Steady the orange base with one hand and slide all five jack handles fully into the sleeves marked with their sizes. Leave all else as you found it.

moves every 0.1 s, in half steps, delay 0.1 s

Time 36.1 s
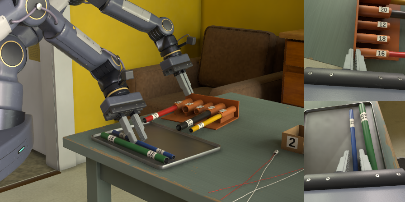C514 R494607561542574448423500436023e429518541 L532598650541587472443500418005e443511640

R498498498500500498478
hold
hold
hold
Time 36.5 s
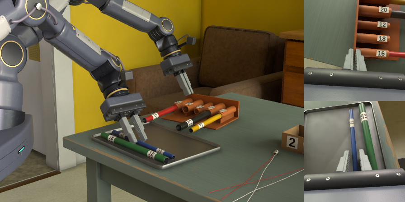C514 R494607561543574448423500436023e429518541 L532598650541587472443500418005e443511640

hold
hold
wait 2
R498480500500498500500
R500462500500496500500
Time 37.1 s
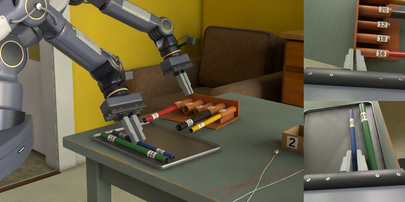C514 R494607561543574448423500436012e429518541 L532598650541587472443500418005e443511640

R507448507502482500500
R514448513500468500500
R520456522500456500500
R521472525500448500500e497464473
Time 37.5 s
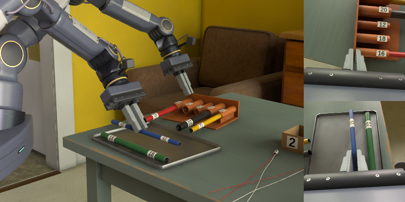C514 R496598562549575455432500427011e426510538 L532598650541587472443500418005e443511640

R523484527500444500500
R523492529500442500500
R523496529500442500500
R521498529500444500500
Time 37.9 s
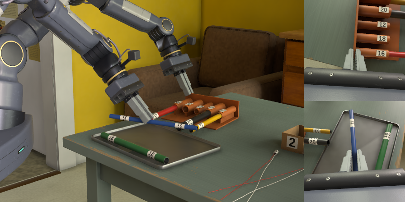C514 R501595568562575476465500406011e426504533 L532598650541587472443500418005e443511640

R521498529500444500500
R520498531500442500500
R518498530500444498500
R517498528502442498500
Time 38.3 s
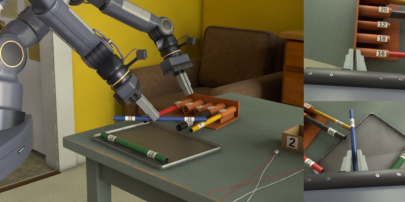C514 R506595575566575503505499400011e429500526 L532598650541587472443500418005e443511640

R515498528502442500500
R515498526500444502500
R515502528500444500500
R515506528500444500500
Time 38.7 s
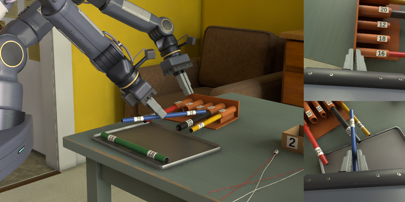C514 R509595581559575530545500411011e437501516 L532598650541587472443500418005e443511640

R511512525500448500500
R512518521502454500500
R509528518502464498500
R509534514502476498500
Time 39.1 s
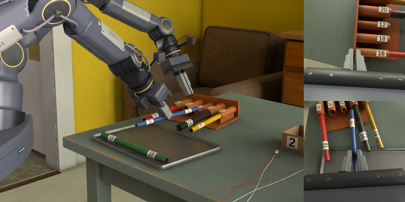C514 R512597587544575549575500434011e453513499 L532598650541587472443500418005e443511640

R509524518500486498500
R510510518
R505500513500500500500
R501498504
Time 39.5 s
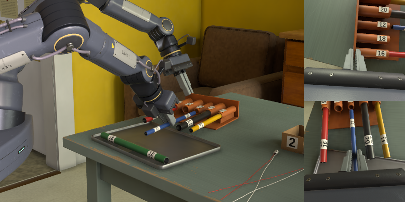C514 R515603591538574555582499443011e459524496 L532598650541587472443500418005e443511640

hold
hold
hold
R500498502
R501498504502500498500
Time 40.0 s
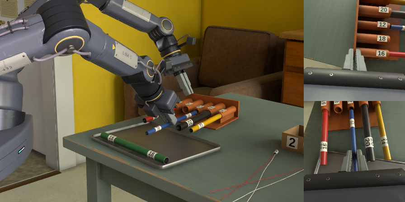C514 R515603591538575555582500443011e459525497 L532598650541587472443500418005e443511640

R501498506
R503496505
R503496507
R501498504
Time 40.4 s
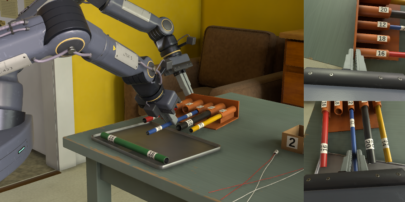C514 R516603593539574555582500443011e459526498 L532598650541587472443500418005e443511640

R500498502
hold
hold
R498498500
R500498502
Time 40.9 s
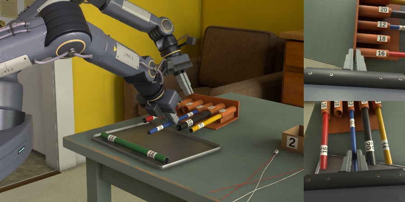C514 R517603593539574555582500443011e459527498 L532598650541587472443500418005e443511640

R506498511
R514498521
R520496531
R525496538
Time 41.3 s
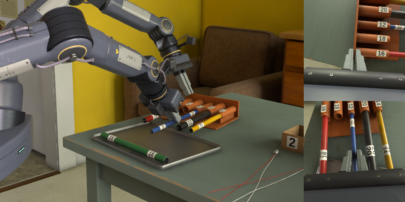C514 R519603597538574555582500443012e459529500 L532598650541587472443500418005e443511640

R526496542
R526498540
R525498538
R522498533
